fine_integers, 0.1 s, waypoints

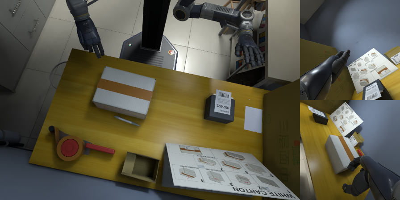R 412 -202 931, 5 3 -100, 84 54 5, 49, tips 15 15 124, 23 79 125, 6 78 125, -10 40 66, -22 39 59. L 383 410 956, 84 -1 -55, -55 0 -84, 28, tips 55 -104 74, 27 -143 97, 4 -151 105, -18 -145 97, -40 -123 85. Base. Camera 824 48 1645, -30 2 -95, -17 98 7
41157,-20194,93069,14850,27351,724,4857,1452,1476,12403,2345,7857,12534,596,7809,12528,-1031,4038,6556,-2179,3893,5928,38339,40966,95553,-16167,16297,-8865,2837,5523,-10366,7411,2692,-14322,9674,442,-15083,10544,-1764,-14458,9716,-4033,-12304,8484,0,0,0

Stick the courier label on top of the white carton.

41204,-20333,93020,14877,27377,863,4856,1458,1425,12415,2324,7875,12503,597,7737,12525,-1040,3998,6605,-2155,3892,5936,38386,40909,95543,-16177,16334,-8794,2765,5545,-10372,7445,2660,-14387,9676,449,-15390,10138,-1758,-14545,9712,-4013,-12276,8449,-295,2625,-357
